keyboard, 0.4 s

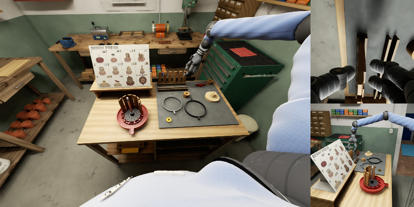R 275 539 801, -37 93 -5, 5 -3 -100, 23, tips 0 -23 177, 15 22 178, -15 22 178. Base. Head -10 50. Camera 1539, 0 77 64, 100 0 0

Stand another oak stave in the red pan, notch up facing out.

> x7 thumb 0 4 0 index 0 -6 0 middle 0 -5 0
